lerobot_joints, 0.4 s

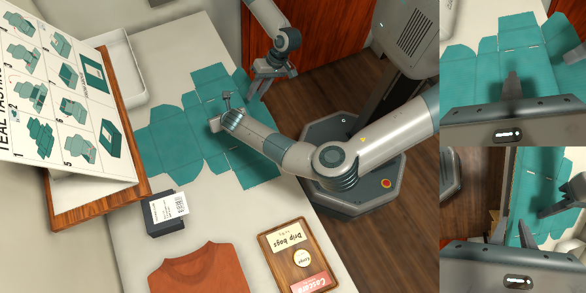R joints 76 42 -110 136 -144 83 13, 485 -174 858, 42 0 -91, 91 1 42, 33. L joints 74 9 -105 74 -78 34 -36, 629 -163 820, 1 -63 -78, -100 -1 -1, 0. Torso joints 756. Base. Camera 805 488 1887, -11 -45 -89, -93 36 -7
{"right_j1.pos": 75.7, "right_j2.pos": 41.6, "right_j3.pos": -109.6, "right_j4.pos": 135.9, "right_j5.pos": -143.8, "right_j6.pos": 83.1, "right_j7.pos": 12.7, "right_grip.pos": 26, "left_j1.pos": 74.3, "left_j2.pos": 9.3, "left_j3.pos": -104.9, "left_j4.pos": 73.8, "left_j5.pos": -78.2, "left_j6.pos": 34.5, "left_j7.pos": -36.0, "left_grip.pos": 0, "t1.pos": 756.2, "forward.pos": 0.0, "left.pos": 0.0, "turn_left.pos": 0.0}

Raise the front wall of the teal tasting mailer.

{"right_j1.pos": 75.8, "right_j2.pos": 41.8, "right_j3.pos": -109.5, "right_j4.pos": 135.7, "right_j5.pos": -143.6, "right_j6.pos": 82.9, "right_j7.pos": 12.5, "right_grip.pos": 0, "left_j1.pos": 73.7, "left_j2.pos": 8.8, "left_j3.pos": -105.3, "left_j4.pos": 72.8, "left_j5.pos": -78.2, "left_j6.pos": 34.9, "left_j7.pos": -36.3, "left_grip.pos": 0, "t1.pos": 755.5, "forward.pos": 0.0, "left.pos": 0.0, "turn_left.pos": 0.0}
